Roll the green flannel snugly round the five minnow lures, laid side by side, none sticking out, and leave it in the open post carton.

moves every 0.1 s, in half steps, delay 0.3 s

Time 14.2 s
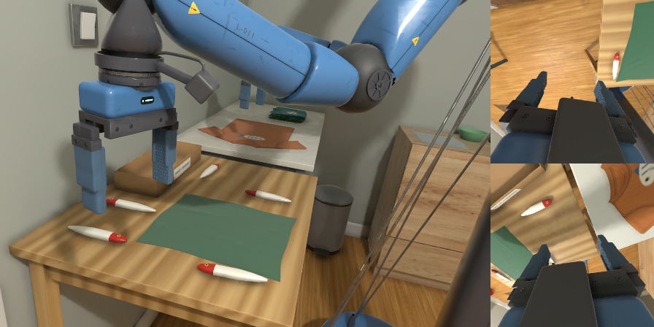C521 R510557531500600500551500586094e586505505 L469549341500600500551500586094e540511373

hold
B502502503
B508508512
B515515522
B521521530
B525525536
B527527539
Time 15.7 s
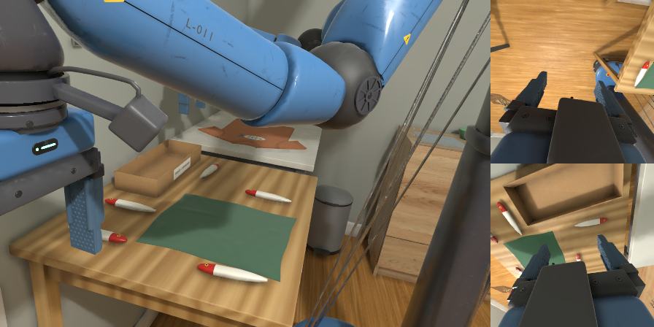C521 R466558495500600500533499594094e545505486 L463550301500600500533499594094e527511347

hold
hold
hold
hold
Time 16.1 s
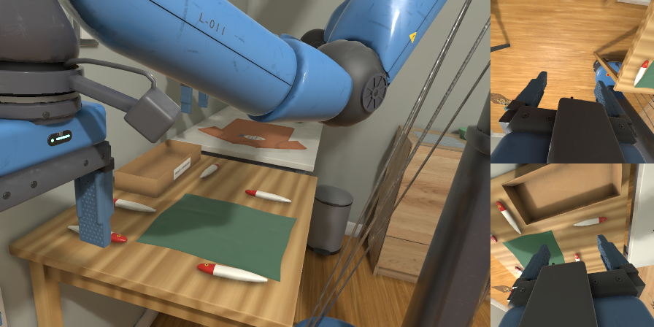C521 R467557496500600500533500594094e546505486 L465549302500600500533500594094e527511347

hold
hold
R510500497500500500460 L506500510500500500460
R520500491 L510502522498498501500
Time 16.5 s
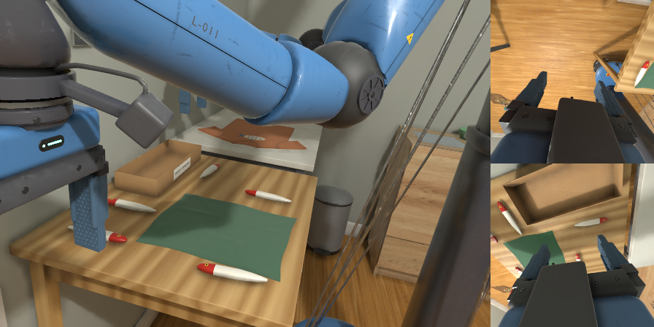C521 R466557496500600500533500594094e546505486 L464549302500600500533500594094e527511347

R541500484 L520504539497498506500
R561498477500498500500 L531504556494498510500
R580498471 L541504573494496510500
R592496467500498500500 L546506586497494511500
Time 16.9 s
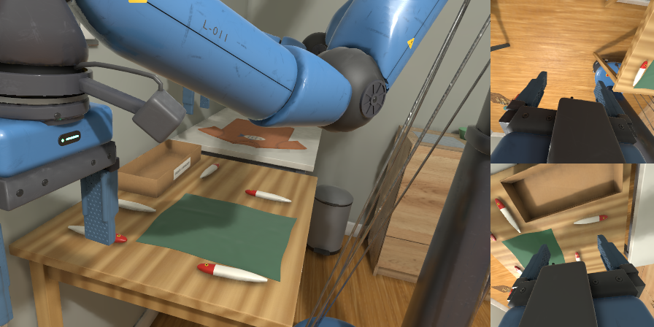C521 R470557495500600500533500594094e548507485 L466550305499600499532501595092e528513349

R593498466499498503500 L548508590498494508500
R592500464498498505500 L549508592499496507500
R592500464499498507500 L547508593501496506500
R592498464500498509500 L546508591504494503500
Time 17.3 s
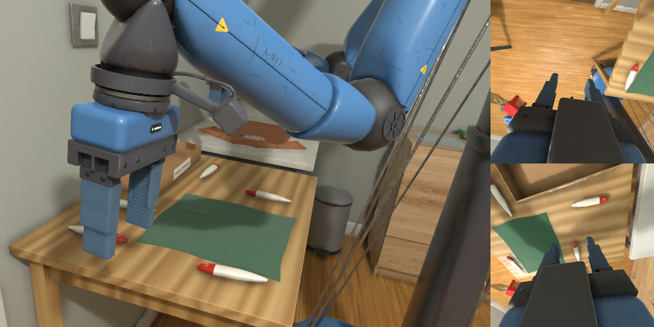C521 R488557488499600500532500595054e563517482 L474551323491599495529508595054e542522361

R594498463499498507500 L547508593504494500500
R591498465500498504500 L547508593504496500500
R579500469499498503500 L547508593506496499500
R566500474498498501500 L548510594505494497500
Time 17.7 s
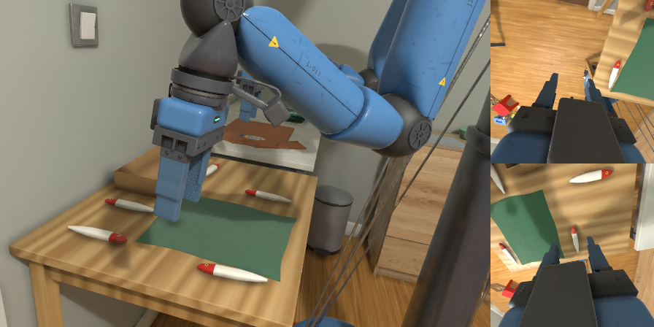C521 R509556480492600500530502595054e585525479 L485552343487599495524508597054e558526372

R545500482 L547510595507494496500
R526500490 L545510592507496496500
R511500496 L541508580506496494500
L533506567504496495500
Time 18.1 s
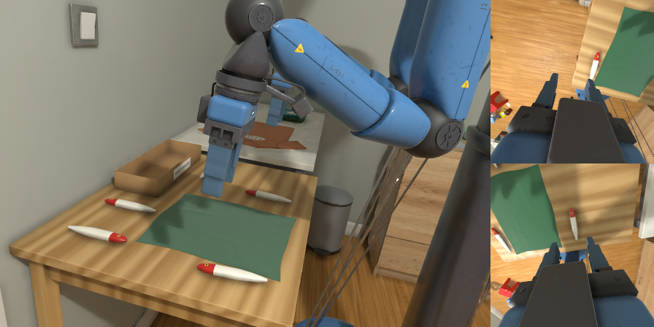C521 R525556474490599500529503596054e604527478 L496554365488599497520505598054e573527378

R499500498 L522504547
L514504529503500498500
L505502513
L502502503
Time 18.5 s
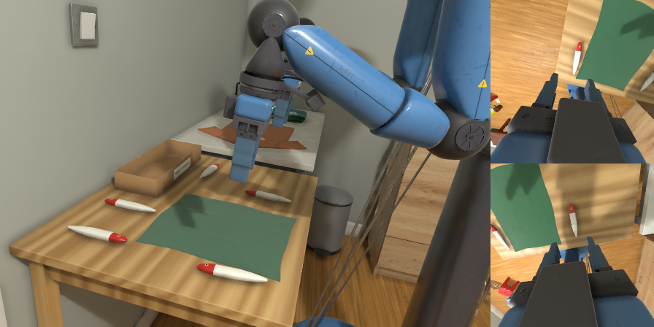C521 R528556473490599499529503596054e608527479 L504555381491600500518502598054e583526376

hold
hold
hold
R500506500e500506500 L500506500e497508499
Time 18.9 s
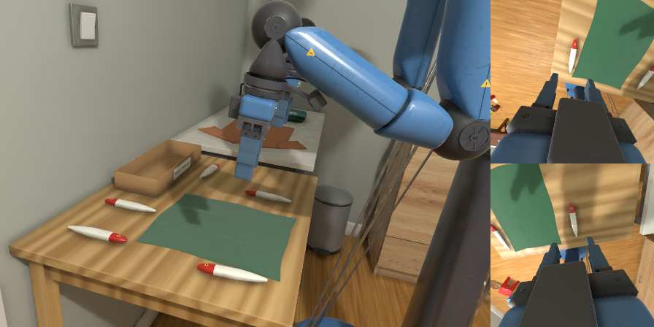C521 R528556473490600499529503596054e608527479 L505556384491600501518501598054e584526375

R500518500e500518500 L500518500e497520499
R500530500e500532500 L500530500e497532499
R500540500e502538499 L500540500e500540500
R500550500e504540500 L500550500e502540499
R500550500e504540500 L500550500e502540499
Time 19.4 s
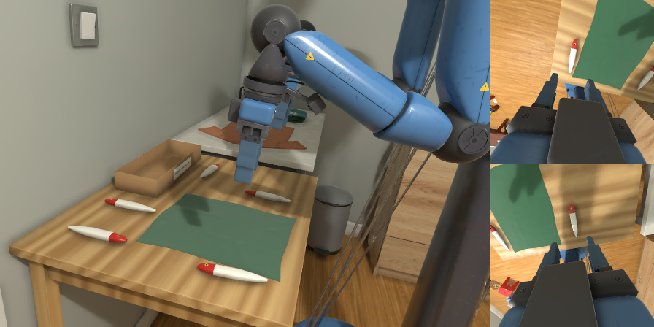C521 R528558473490600499529503596054e608529479 L505558384492600501518501598054e584527375

R500542500e502540499 L500542500e500540500
R500538500e500540500 L500538500e498540501
R500538500e500540500 L500538500e498540501
R500538500e500540500 L500538500e500540500
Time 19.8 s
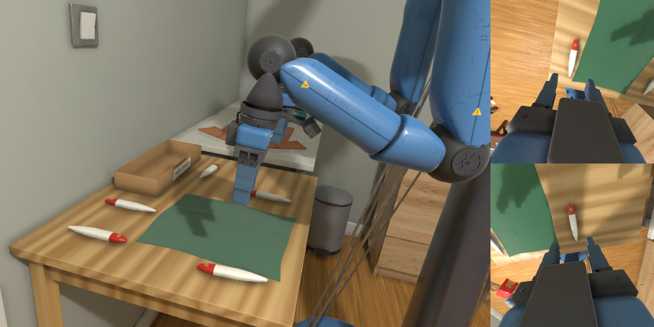C521 R527569473490600499529503596054e608538479 L505569384492600501518501598054e585536375

R500538500e500540500 L500538500e500540500
R500540500e500540500 L500540500e500540500
R500540500e500540500 L500540500e500540500
R500538500e500540500 L501538502e498540501
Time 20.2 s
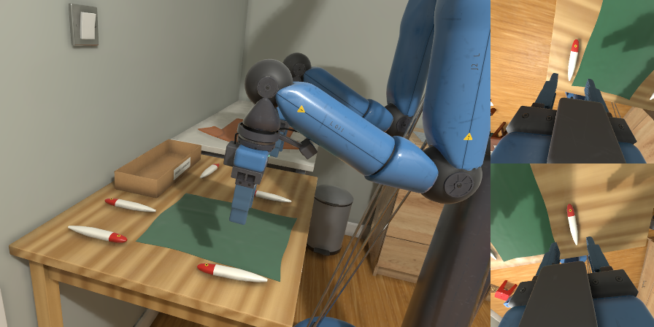C521 R527577473490600499529503596054e608547479 L505577384491600501518501598054e585545375

R500538500e500540500 L500538500e500540500
R500538500e500540500 L500538500e500540500
R500532500e498540501 L500532500e497540499
R500522500e496536500 L500522500e494536501
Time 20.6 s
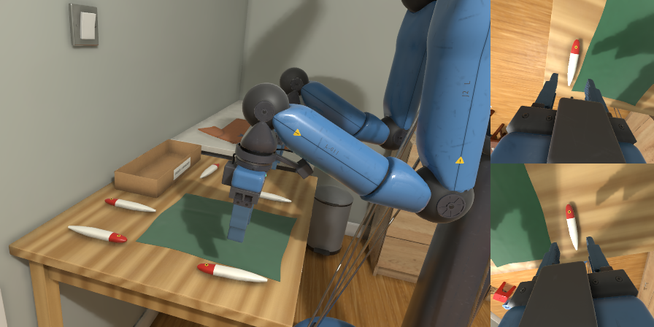C521 R527586473490600499529503596054e608556479 L505586384492600501518501598054e585554375

hold
hold
hold
hold
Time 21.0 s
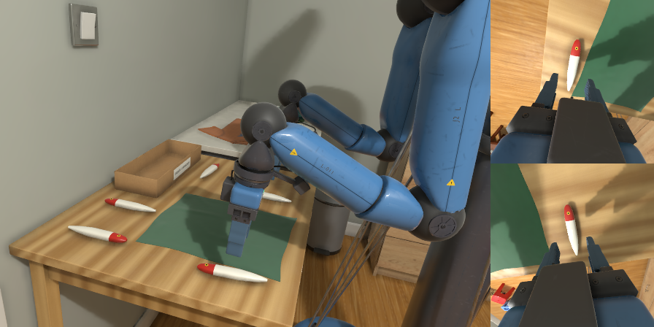C521 R527594473490599499529503596054e608564479 L505593384491600501518501598054e584563375

hold
L500510500500500496484
L500522500499500494500
L501538502500500491500
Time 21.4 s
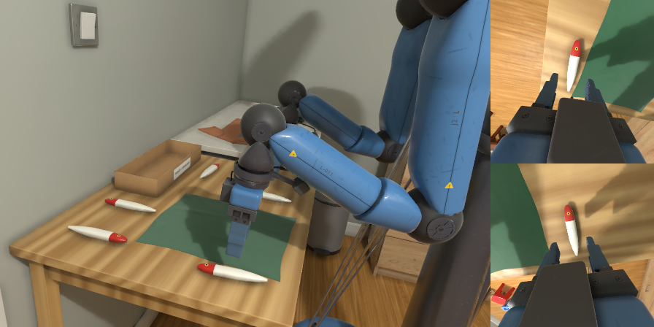C521 R527594473490599499529503596054e607565479 L505594384491600501518501598054e584563375

L501552502498500488500
L498554501498502492500
L498548501
L500536500
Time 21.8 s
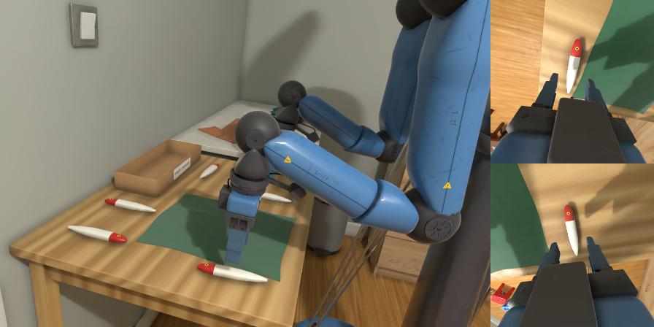C521 R527594473490600499529503596054e607565479 L505599384496600501518500598052e583563375

L502524499
L500512500
hold
hold
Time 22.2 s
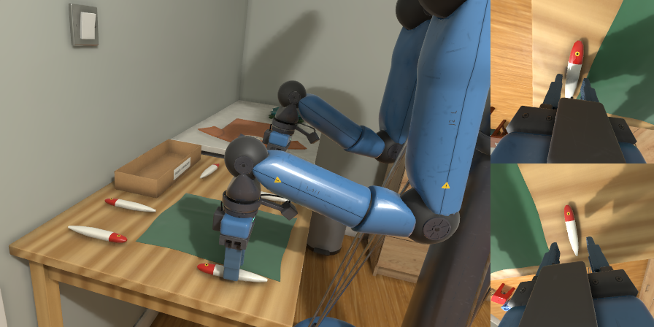C521 R527594473490600499529503596054e607565479 L505609384500600500519500598038e583564375

hold
L500502500
L502506499
L502508499
L500508500
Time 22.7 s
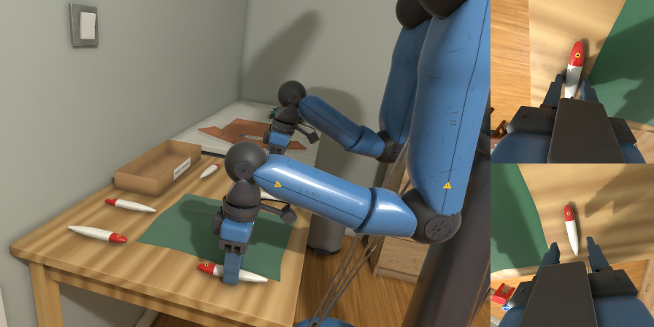C521 R527594473490600499529503596054e607565479 L505611384500600500519500598038e583563375

L500508500
L500500500
hold
hold
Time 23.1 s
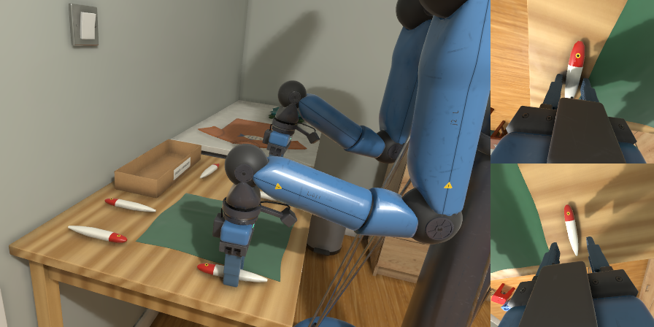C521 R527594473490599499529503596054e607565479 L505612384500600500519500598038e584563375

hold
hold
hold
L499496498
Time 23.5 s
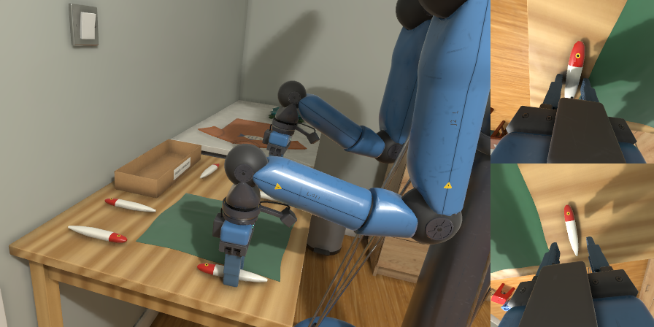C521 R527594473490600499529503596054e607565479 L505612384500600500519500598038e584563375

L499492498500500500477
L498494501
hold
hold
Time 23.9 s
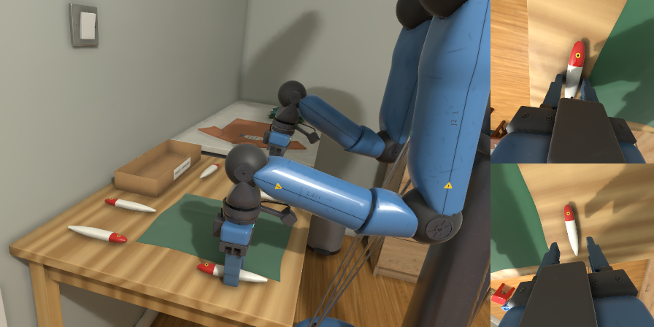C521 R527594473490600499529503596054e607565479 L505612384500600500519500598038e584563375

hold
hold
hold
hold
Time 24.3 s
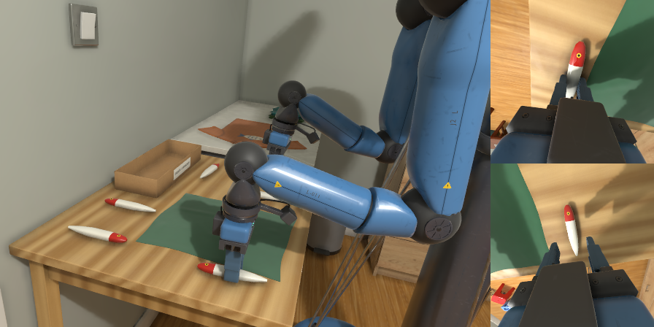C521 R527594473490600499529503596054e607565479 L505611384500600500519500598024e583563375

L500496500
L500488500
L500478500
L500458504
L497442511
L495452516500512504500
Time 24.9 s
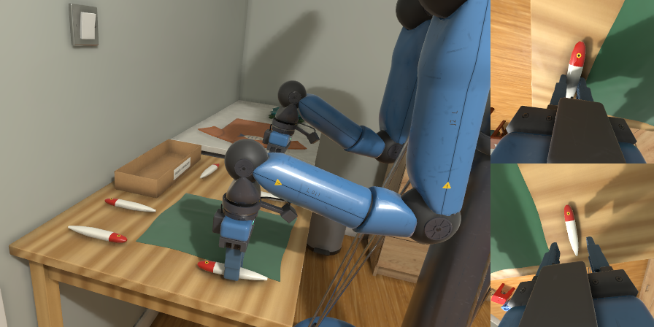C521 R527594473490600499529503596054e607565479 L505609384500600500519500598023e583563375

L496472521501526506500
L495486524500532504500
L493492525499534503500
L492496527501534502500
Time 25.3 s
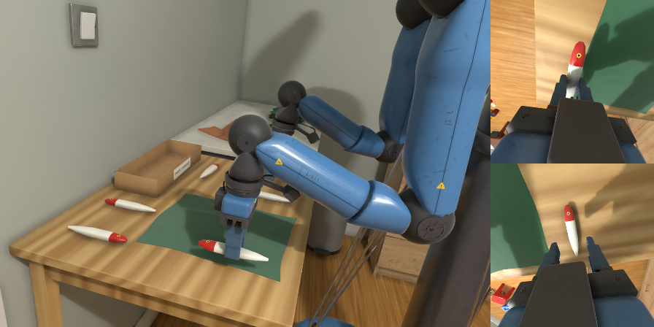C521 R527594473490600499529503596054e607565479 L504599387497600500525501597023e581564375

L493498532501534502500
L493500532500534500500
L493500532500534500500
L493500532498534501500
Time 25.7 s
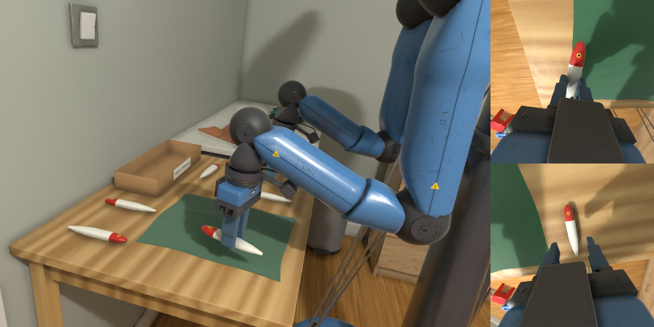C521 R527594473490600499529503596054e607565479 L502597393495600501549501587023e579564374

L493500532499534503500
L493498532501534502500
L493498532500534500500
L494500533498534501500
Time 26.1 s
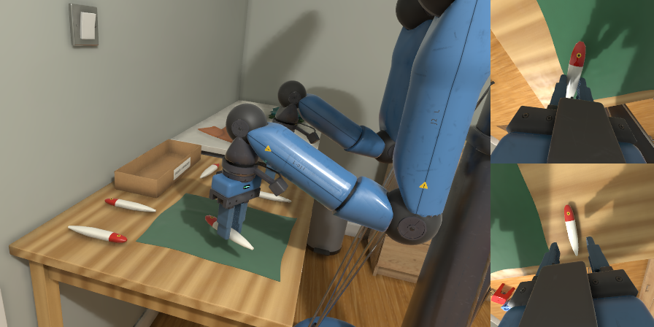C521 R527594473490600499529503596054e607565479 L501597400495600501571503571023e575564374

L494500533498534501500
L493498532500534500500
L493498532500534500500
L493500532500534500500
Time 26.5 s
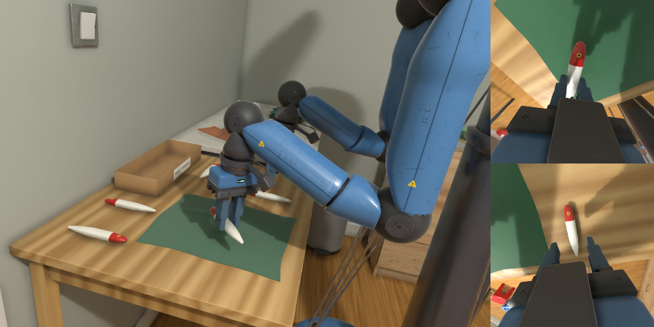C521 R527594473490600499529503596054e607565479 L499597407495600502587504549023e572565375

L493500532498534501500
L493500532498534501500
L493500532500534500500
L493498532500534500500
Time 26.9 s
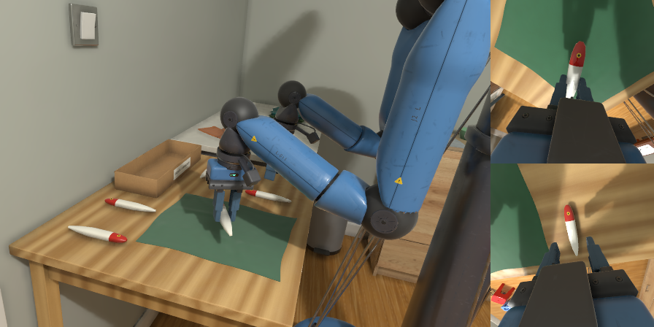C521 R527594473490600499529503596054e607565479 L497597414495600502597504525023e567565377

L493498532498534501500
L493502529498534501500
L494504526499532498500
L495510524497526495500
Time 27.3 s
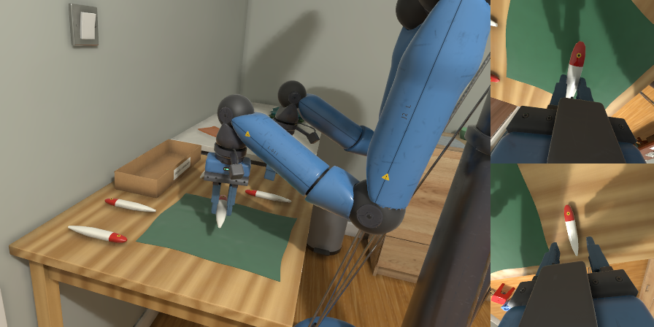C521 R527594473490600499529503596054e607565479 L495597422496600503600505498023e563564380

L496516521496520493500
L497520511
L499520503499502498500
L500512500
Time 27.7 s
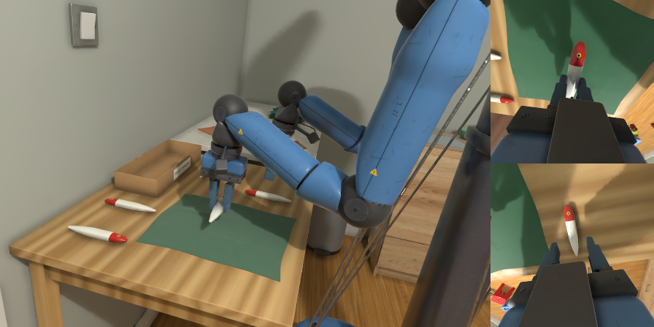C521 R527594473490600499529503596054e607565479 L494599427499600501597502476023e559564383

hold
hold
R500510500501500497500 L500508500
R502522499501500493500 L500518500
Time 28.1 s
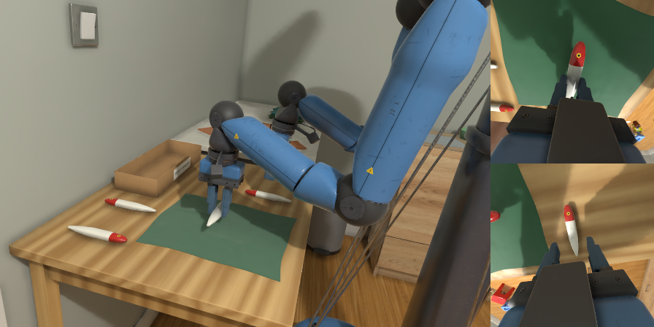C521 R527594473490600499529503596054e607565479 L493603428500600500596500473023e557564384

R502536499500500488500 L500524500
R502546499501500486500 L500526500
R502550499501500490500 L502524499
R500548500 L502518499500500500510
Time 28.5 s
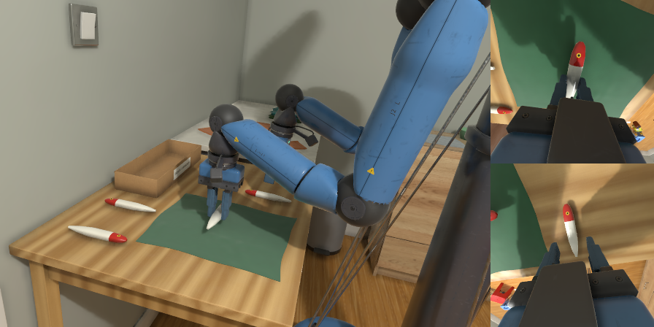C521 R528597473494600500529502596054e607565479 L493605428500600500596500473023e558564384

R502538499 L502508499500500500507
R502526499 L500502500
hold
R500502500
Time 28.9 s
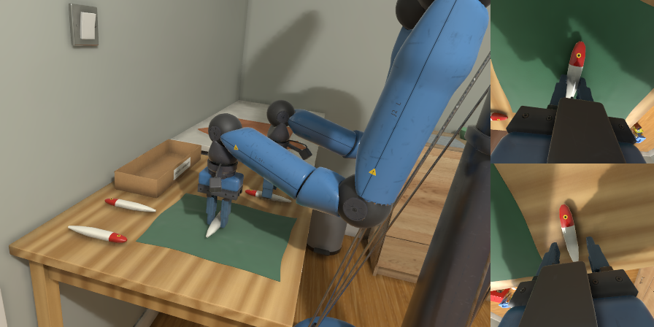C521 R528608473500600501529499596054e606565478 L493610428500600500596500473023e558564384

hold
R500500500499500498461
hold
hold
hold
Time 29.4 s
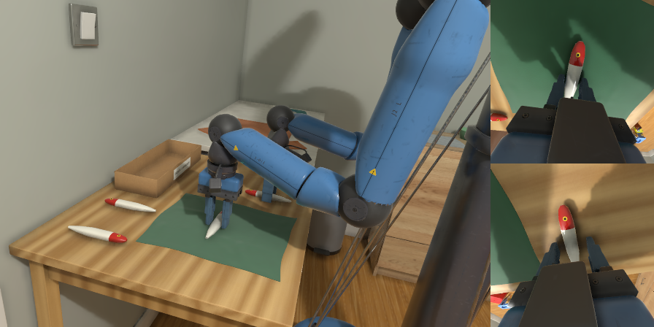C521 R528611473500600500529500596054e607565479 L493610428500600500596500473030e558564384

hold
hold
hold
hold
hold
